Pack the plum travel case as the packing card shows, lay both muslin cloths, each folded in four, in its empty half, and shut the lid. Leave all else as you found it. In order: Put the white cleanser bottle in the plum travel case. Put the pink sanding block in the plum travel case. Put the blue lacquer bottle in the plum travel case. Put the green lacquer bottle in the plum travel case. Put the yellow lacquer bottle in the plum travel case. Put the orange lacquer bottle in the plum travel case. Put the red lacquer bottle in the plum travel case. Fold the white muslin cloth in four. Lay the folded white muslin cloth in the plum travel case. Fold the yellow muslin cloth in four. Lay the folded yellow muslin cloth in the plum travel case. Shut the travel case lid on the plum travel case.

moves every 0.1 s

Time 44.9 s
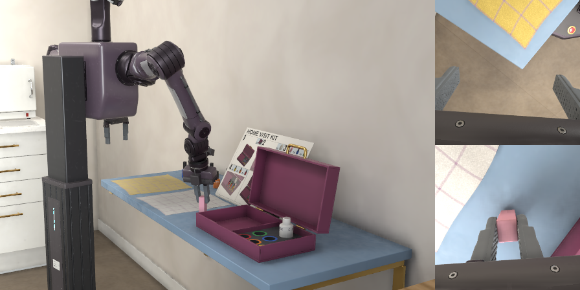C510 R488640743510597524592500461021e462515681 L389611879500600500451500413110e322518897

hold
hold
R499485499500503500500
R500470498500507500500
R504461493500512500500
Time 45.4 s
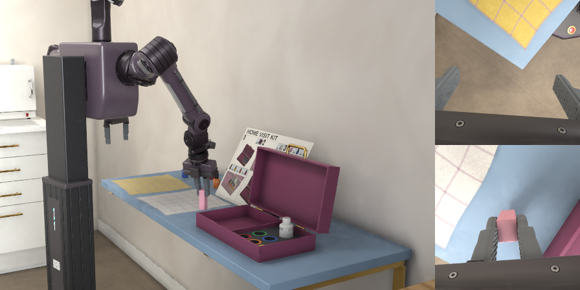C510 R488632742511597523589500455021e456512680 L389611879500600500451500413110e322518897

R508459486500515500500e461482496
R511469482500516500500e468488498
R513481481500517500500e478494499
R515490479500518500500
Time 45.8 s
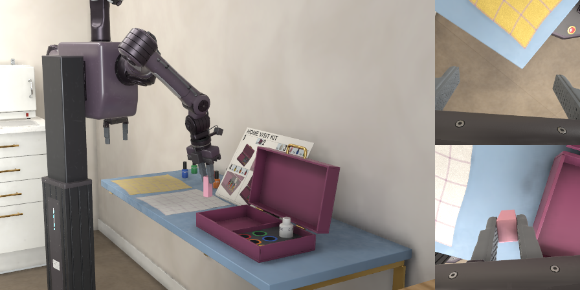C510 R494620734517597519575500434021e442506679 L389611879501600500451500413110e322518897

R517494475500518500500
R517496473500518500500
R517497471500518499500
R518498471500518499500
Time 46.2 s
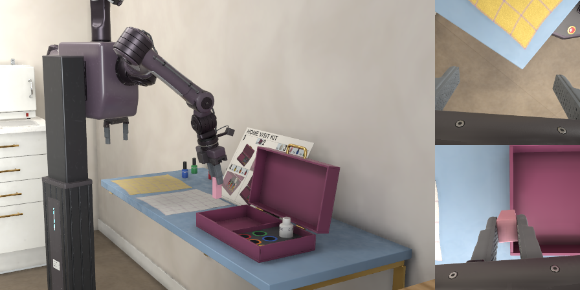C510 R501619724521597515557500417021e438505679 L389611879500600500450500413110e322518897

R518498471500518500500e498505499
R518498472500518500500e500506499
R518497472500518500500e501505499
R517498471500517500500e502505499
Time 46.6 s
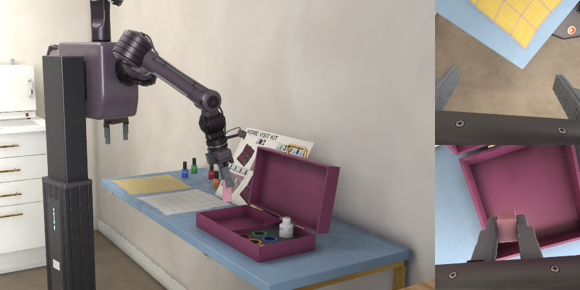C510 R510618710524597507528500404021e438507678 L389611879500600500451500413110e322518897

R518498471500517499500
R517498471500518500500
R517498471499518500500
R518499472499518500500
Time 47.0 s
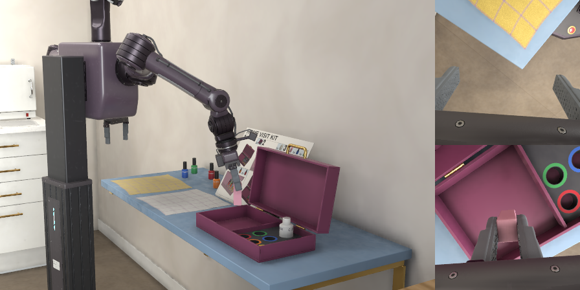C510 R518617697526597500501500400021e440509678 L389611879501600500451500413110e322518897

R517499472500518500500
R517499472500518499500
R517499471500518499500e509509499
R517499471500517500500
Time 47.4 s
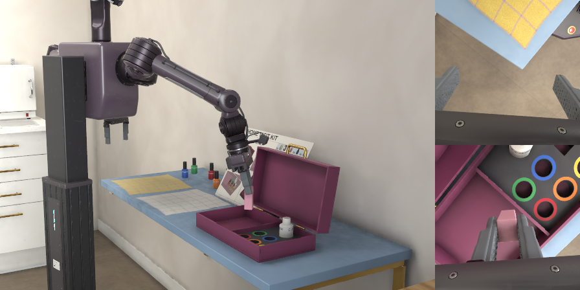C510 R526617685525597493474500403021e445512678 L389611879500600500451500413110e322518897

R516500471500518500500
R516500472499518500500
R516499472499518500500
R517499472500517500500
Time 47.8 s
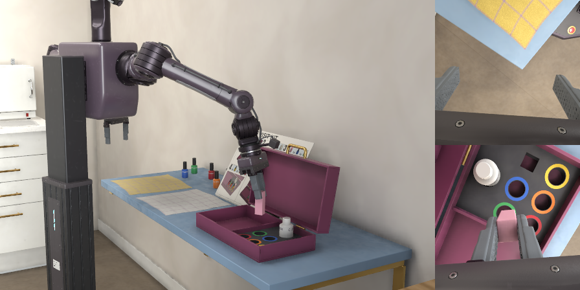C510 R533618674522597487452500413021e452515678 L389611879500600500451500413110e322518897

R516500472500517499500
R515501473500518499500
R514501474500518500500
R513503477500518500500
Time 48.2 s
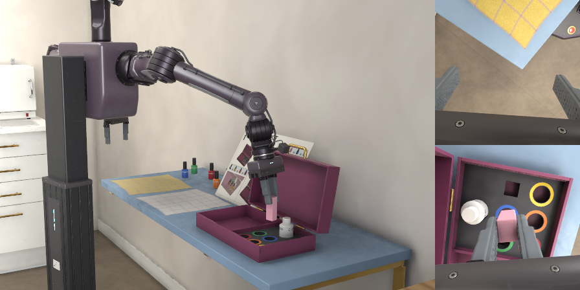C510 R542619660518597482427500431021e462518681 L389611878500600500451500413110e322518897

R511507479499517500500
R510512482499514500500
R508517485500511500500
R505522490500507499500
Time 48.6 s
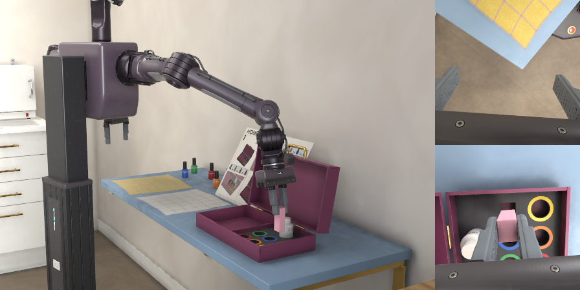C510 R546625653513597478415500447021e472523685 L389611879500600500451500413110e322518897

R502523494500504499500
R500514497500502500500
hold
hold
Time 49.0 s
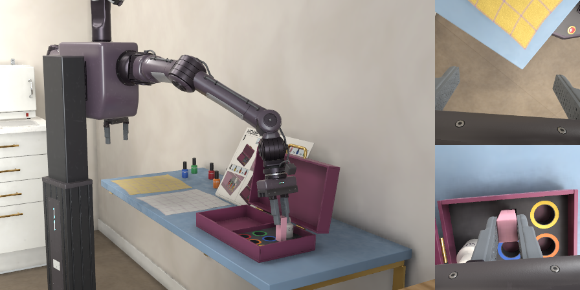C510 R547631652513597478414500449021e477525688 L389611879500600500450500413110e322518897

hold
hold
hold
R499499501
hold
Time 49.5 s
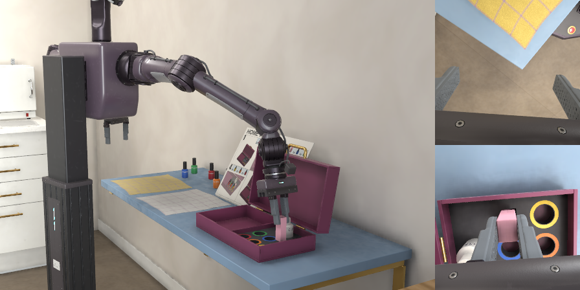C510 R547631652513597478414500449021e477525688 L389611879500600500451500413110e322518897

R498498501
hold
hold
hold
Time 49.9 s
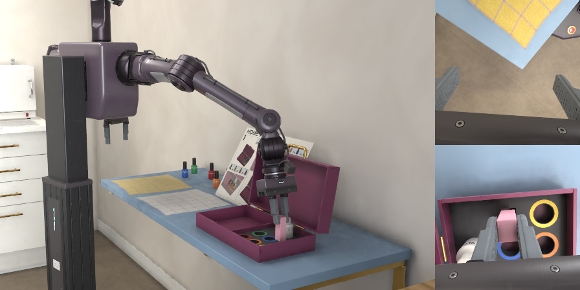C510 R547631652513597478414500449021e476525688 L389611879500600500451500413110e322518897

R499502500
R500505500
R500509500
R499512500
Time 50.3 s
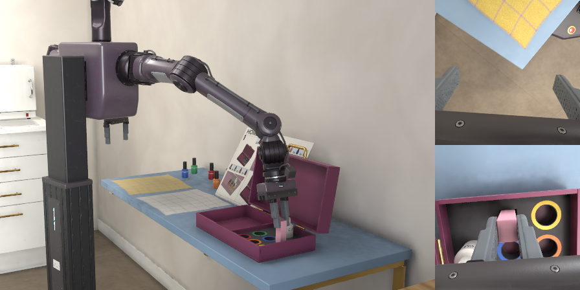C510 R547634652513597478414500449021e478526689 L389611879500600500451500413110e322518897

R499514500
R498514500500500500497
R498508500
R499502500
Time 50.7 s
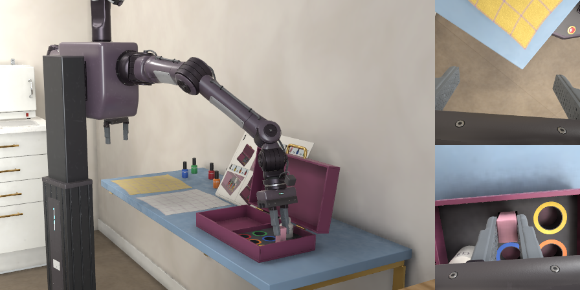C510 R547639652513597478414500449021e481527691 L389611879500600500451500413110e322518897

hold
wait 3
R499500500500500500520
hold
hold
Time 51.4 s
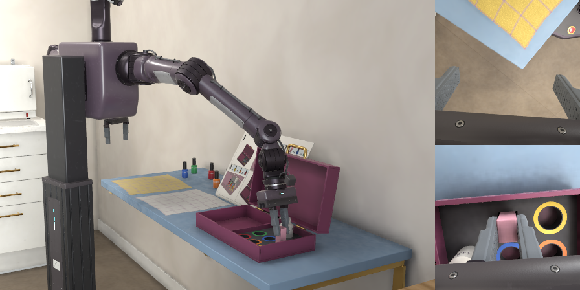C510 R547639652513597478414500450020e482527691 L389611879500600500451500413110e322518897

hold
hold
hold
R497490502
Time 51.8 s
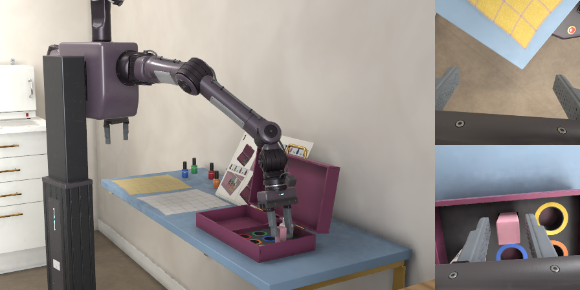C510 R547639652512597478414500449040e482527691 L390611878500600500450500413110e322518897

R496477505
R492471513500497500505
R487472525500491500500e467491481
R483479537500487499500
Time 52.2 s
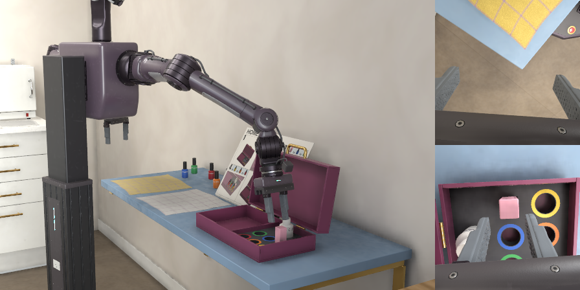C510 R544629658514597478417500444040e471524684 L389611878500600500451500413110e322518897

R481489546500484500500
R479497551500483500500
R478499552500483500500
R478499551500483500500
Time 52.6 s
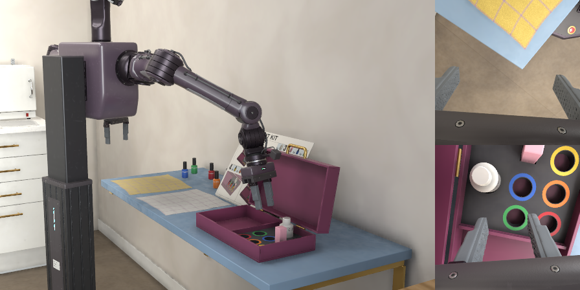C510 R537626677519596482431500428045e460520680 L389611879500600500451500413110e322518897

R477499551500483500500e489496497
R477499551501484500500e492498498
R477499551501484500500e496498499
R478499551500483500500e500499500
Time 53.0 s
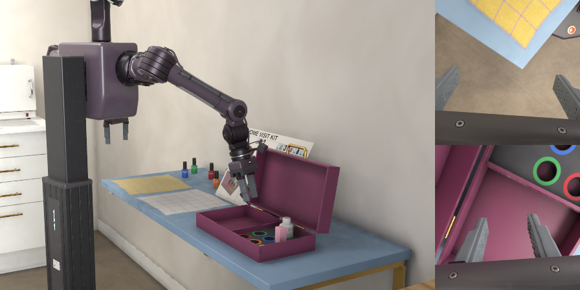C510 R526626702523596488454500411045e456518679 L389611879500600500451500413110e322518897

R478499552500483500500e504500501
R478499552500483501500e507501502
R478499551500484501500e513502504
R477499551501484500500e517502505
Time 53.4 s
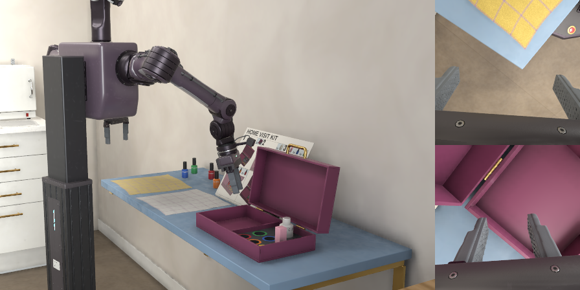C510 R517626725525597494479499402045e459518680 L389611879500600500450500413110e322519897

R477499551501483500500e519505506
R477498551500483500500
R477499551500484500500
R478499551500484500500
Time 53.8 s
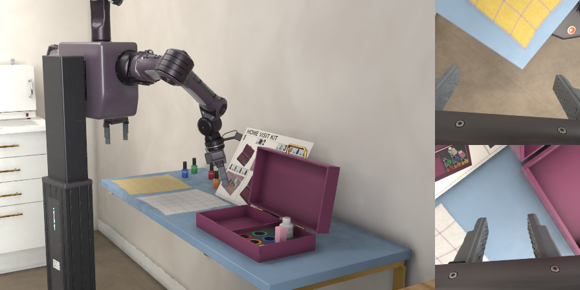C510 R507625748526597500504499400045e470521684 L389611879500600500451500413110e322518897

R478499551500483500500
R477499551500483500500
R477499551500483500500
R477499551501484500500
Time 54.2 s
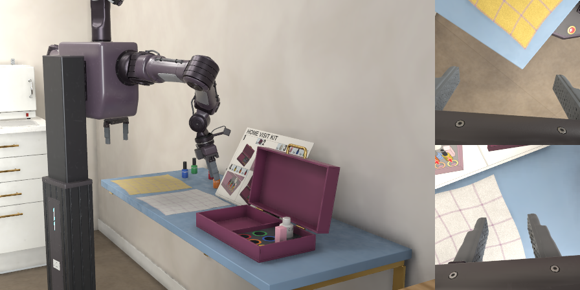C510 R498625768525597506526499404045e490526698 L389611879500600500451500413110e322518897

R477499551500484500500
R478498551500483500500e539511559
R478498552500483500500e533510562
R479498551500483500500e524510562
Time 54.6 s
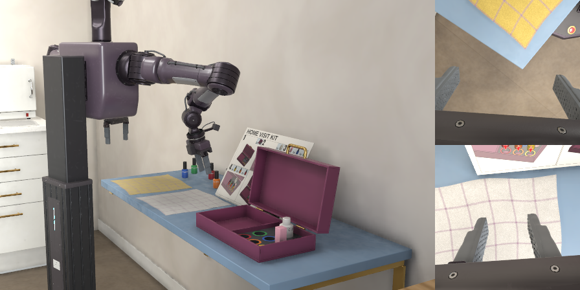C510 R489625790523596512550499413045e506532723 L389611879500600500451500413110e322518897

R479499552500483501500e517508562
R481499552500486500500e512505563
R481499552501489500500
R483498552501492500500
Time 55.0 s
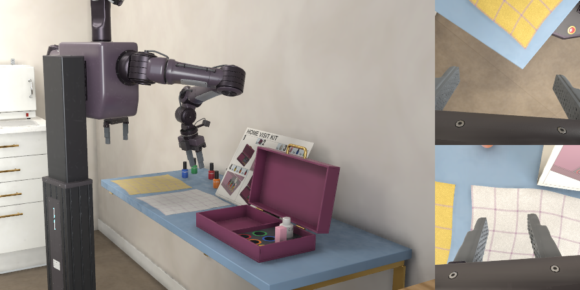C510 R479625817519597518570499428045e511535750 L389611879501600500451500413110e322518897

R484498552500493500500
R484499553500494500500
R485499553501494500500e488500550
R486498552501494500500
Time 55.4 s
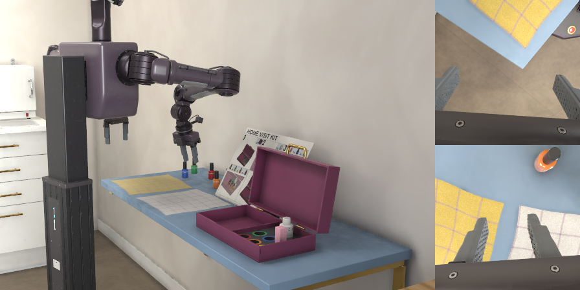C510 R473624838517597519575499434045e507536774 L389611879500600500451500413110e322518897

R487498552500494500500
R487499552500494501500
R488499552501493500500
R488499551501493500500e475499537
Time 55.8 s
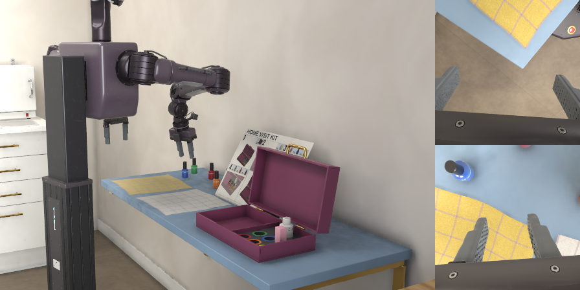C510 R467624864515597521582499443045e498537793 L389611879501600500451500413110e322518897

R488501551501493500500e471499537
R491506544501494500500e472502531
R494514531501496500500e476506523
R498515517501498500500
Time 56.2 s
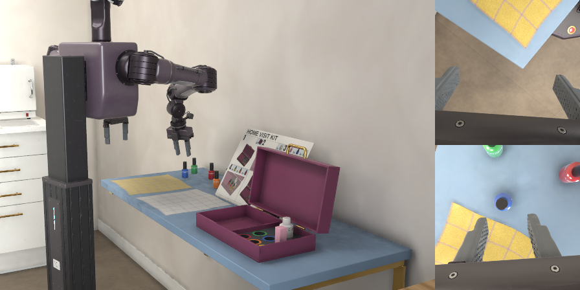C510 R462628884513597522587500450045e486538806 L389611879501600500451500413110e322518897

hold
hold
hold
hold
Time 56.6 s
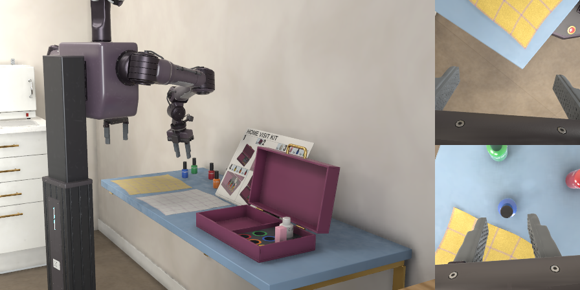C510 R462630885513597523587500451045e485539807 L389611879501600500450500413110e322518897

hold
hold
R501500498
R501500497
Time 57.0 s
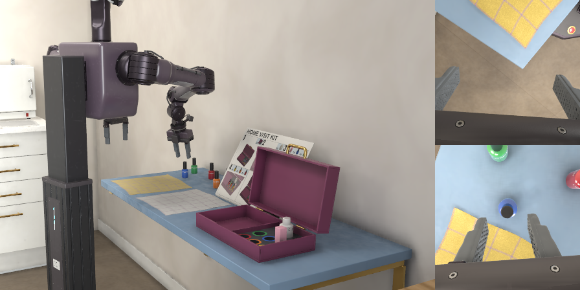C510 R462630886513597523587500451045e485539807 L389611879501600500451500413110e322518897

hold
hold
hold
R500506502
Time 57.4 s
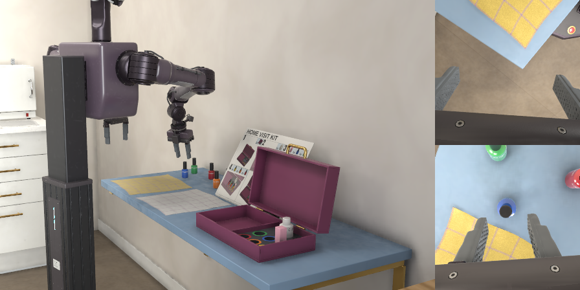C510 R463630885513597523587500451045e486539807 L389611879501600500450500413110e322518897

R501513504500499500500
R502516504
R503516503
R502515502500500500500
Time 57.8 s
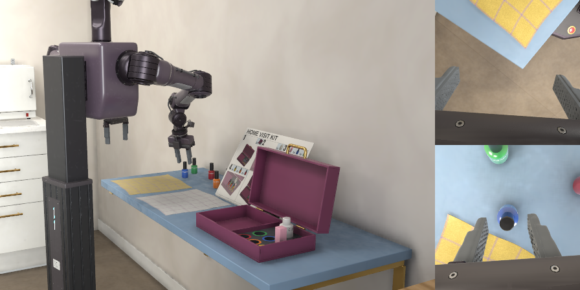C510 R464637888513597522588500452045e483542808 L389611879501600500451500413110e322518897

R501513502
R501507501
hold
R500499498
R500499498500500500460
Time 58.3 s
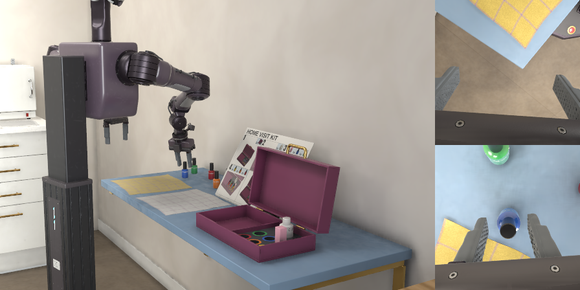C510 R464640889513597522588500452045e481544809 L389611879501600500450500413110e322518897

R500499498500500500460
R500499498500500500460
hold
hold
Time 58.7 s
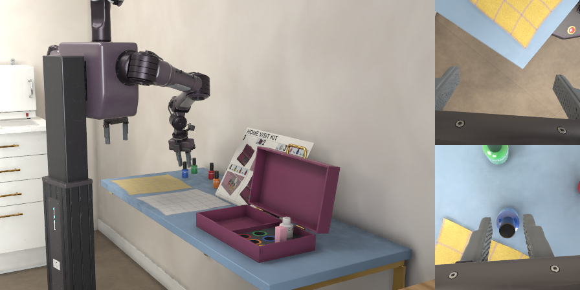C510 R464640888513597522588500452028e481544809 L389611879501600500451500413110e322518897

R500499499500500500464
hold
hold
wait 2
R500484496501502500500
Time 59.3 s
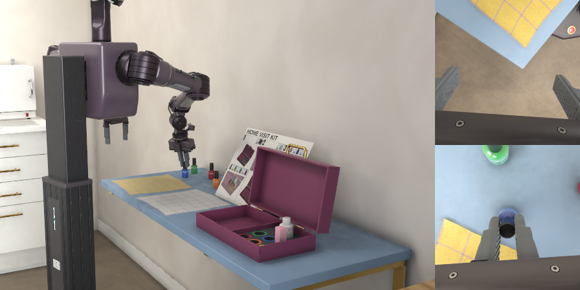C510 R464640889513597522588500452015e481544809 L389611879501600500451500413110e322518897

R502469492501504500500
R507464480500506500500e519482489
R512468465499508500500e526483480
R516479454500509500500e530490471
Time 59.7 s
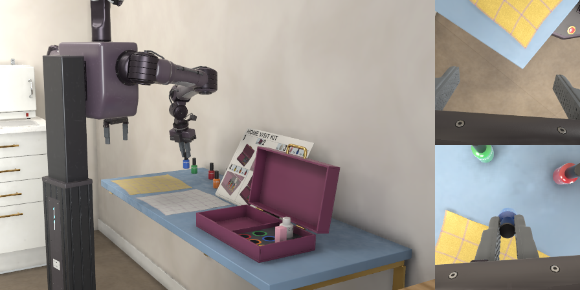C510 R467627880515597521583500444015e490538803 L389611879501600500451500413110e322518897

R518491448500508500500
R518497447500508500500
R518498446499508500500
R517498446499508500500
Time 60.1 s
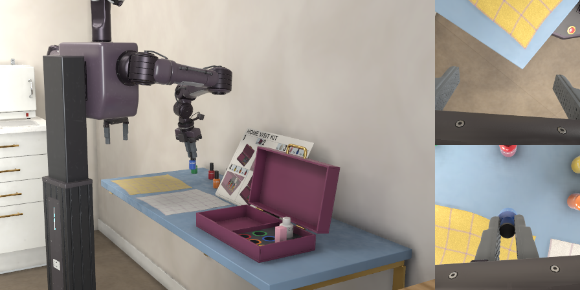C510 R475624858517597519575500434015e502537786 L389611879501600500450500413110e322518897

R517498447500508500500e519496457
R517498447500508500500e516493456
R518498447500508500500
R518498446500508500500
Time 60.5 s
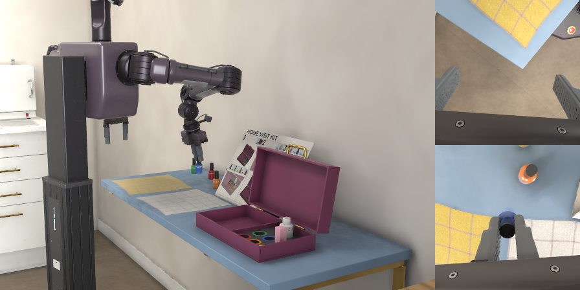C510 R481623838519596518568500427015e510535765 L389611879501600500451500413110e322518897

R518498446500508500500
R518498446499508500500
R518498447499507500500
R517498447500507500500
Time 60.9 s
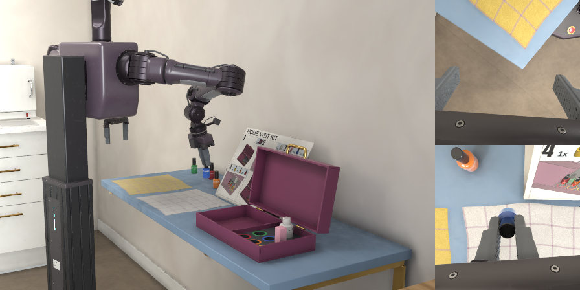C510 R491623811521597515557500418015e510533740 L389611879501600500451500413110e322518897

R517498447500508500500
R517498447500508500500
R518498447500508500500
R518498447500509500500
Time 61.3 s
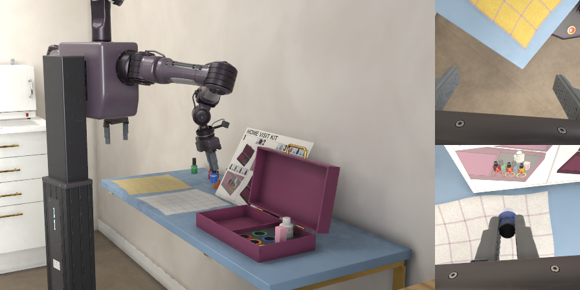C510 R499622788523597512547500412015e500529712 L389611879501600500451500413110e322518897

R517498447500510500500
R517498447500513500500
R517498447500516500500e457491462
R518497447499517499500
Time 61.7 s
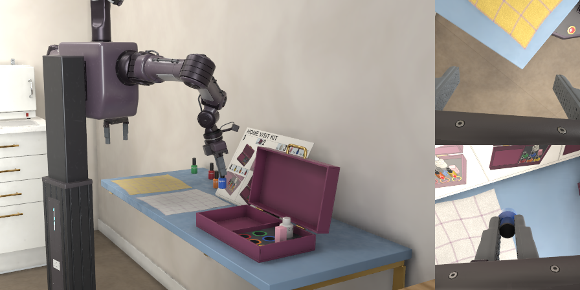C510 R507621765524597508529500404015e482524691 L389611879500600500451500413110e322518897

R517497447500517500500
R517498446500517500500
R517498446500517500500
R517498446499517500500e471495489
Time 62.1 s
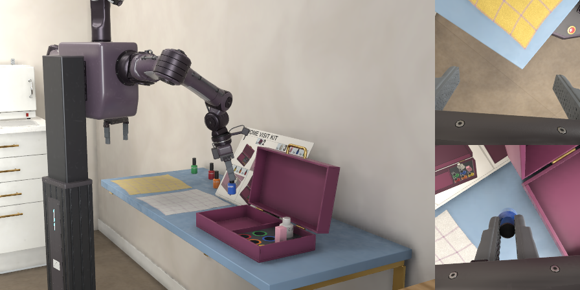C510 R514621744526597502507500400015e465520682 L389611879500600500451500413110e322518897

R516498447499517499500e474498491
R516497447500518499500e477499493
R516497447500518500500
R516498447500517500500
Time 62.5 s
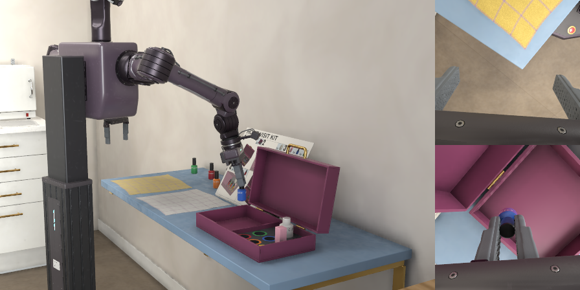C510 R522620718525597494477500403015e455519679 L389611879500600500451500413110e322518897

R517497447500517500500
R517497447500517500500
R516497448500517499500e501502500
R515497448499517499500e502505500
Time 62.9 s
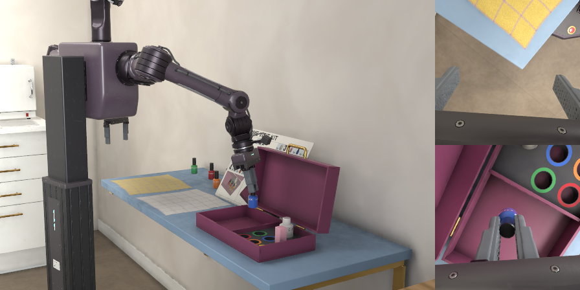C510 R529619697523597489455500411015e453518678 L389611879500600500451500413110e322518897

R515498448499517500500e506506501
R515500449500517500500
R514503452500517500500
R511510461499514500500
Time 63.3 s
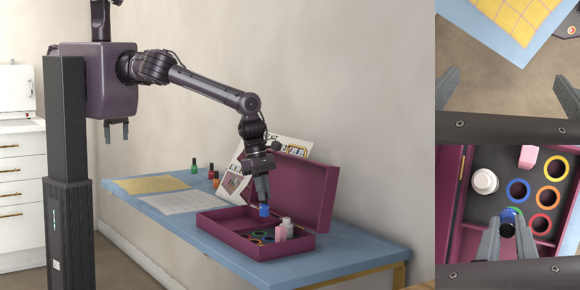C510 R537620672518597483431500428015e458520679 L389611878501600500451500413110e322518897

R508517472499511499500
R504523484500506499500
R501523493500503499500
R499514498
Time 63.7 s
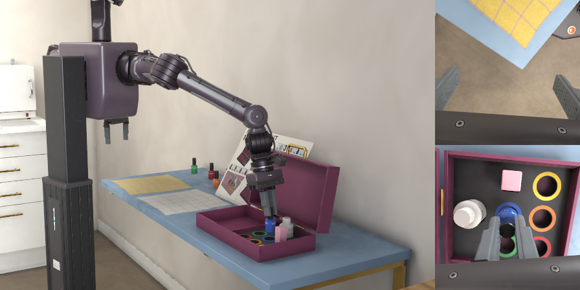C510 R540628664517597480424500435015e464523681 L389611879500600500451500413110e322518897

hold
R498499500500500500500
hold
hold
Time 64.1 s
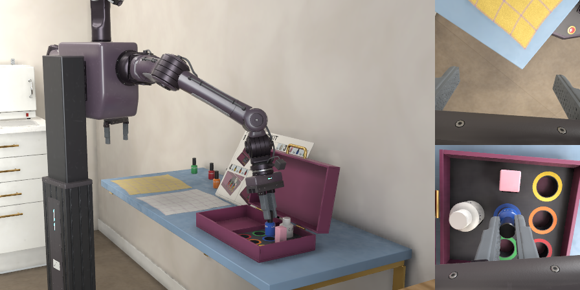C510 R540630663517596480423500436015e465524682 L389611879500600500451500413110e322518897

R499502502
R498505503
R498508502
R499511500
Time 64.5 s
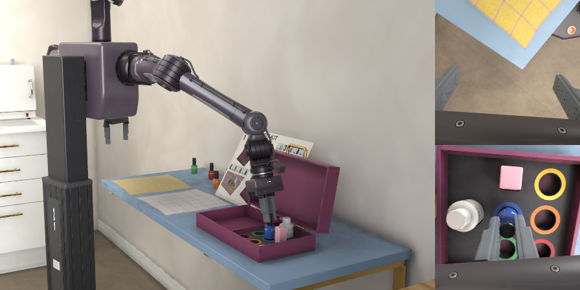C510 R540634664517597480423500436015e466524682 L389611879500600500451500413110e322518897

R499514500
R499514500
R499508500
hold
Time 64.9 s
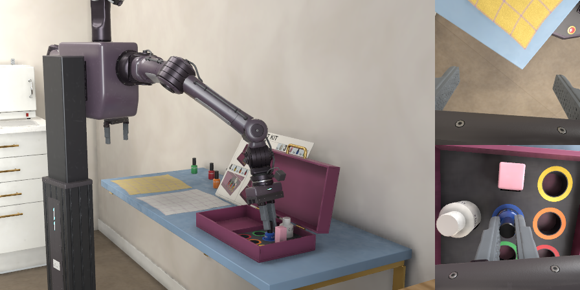C510 R540639664517597480423500436015e469526683 L389611879500600500451500413110e322518897

hold
hold
hold
R498500501
hold
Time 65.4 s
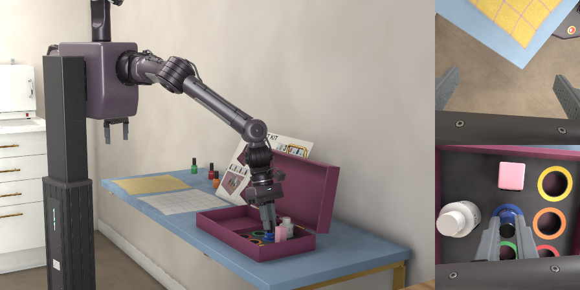C510 R540639664517596479423500436015e469526683 L389611879500600500451500413110e322518897

hold
hold
R498500501501500500516
hold
hold
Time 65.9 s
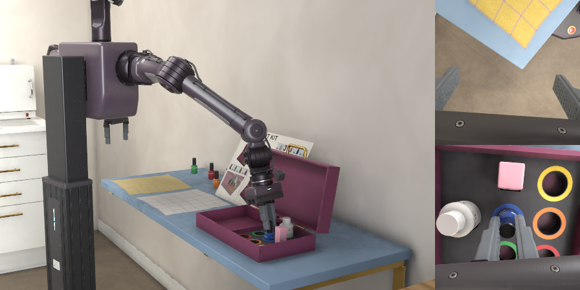C510 R540639664517596480423500436015e468526683 L389611879500600500451500413110e322518897

hold
hold
hold
R498491501
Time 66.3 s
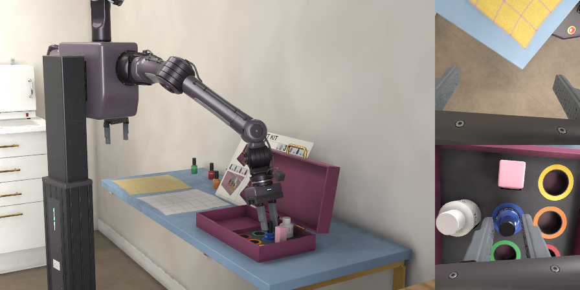C510 R540639664517597480423500436031e469526683 L389611879500600500451500413110e322518897

R497477504
R493470513500497500514
R489472524499491500500
R486481536499486499500e479492493
